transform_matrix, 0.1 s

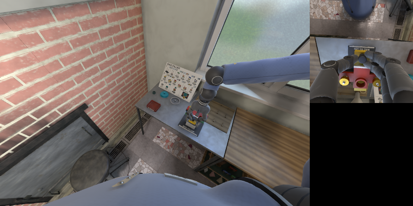R 548 -272 1010, 0 0 -100, 55 83 0, 14, tips 0 -19 176, 15 18 178, -15 17 178. Base. Head 2 50. Camera 133 -5 1671, 64 3 -77, 4 -100 0
matrix: -0.835 0.550 -0.001 0.548 0.550 0.835 -0.003 -0.272 -0.001 -0.002 -1.000 1.010; gripper: 0.014; thumb: 0.000 -0.019 0.176; index: 0.015 0.018 0.178; middle: -0.015 0.017 0.178
base: 0.000 0.000 0.000
head: 0.036 0.873

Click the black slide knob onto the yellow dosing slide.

matrix: -0.835 0.550 -0.001 0.548 0.550 0.835 -0.002 -0.272 -0.001 -0.002 -1.000 1.013; gripper: 0.000; thumb: 0.000 -0.017 0.175; index: 0.015 0.017 0.177; middle: -0.015 0.016 0.177
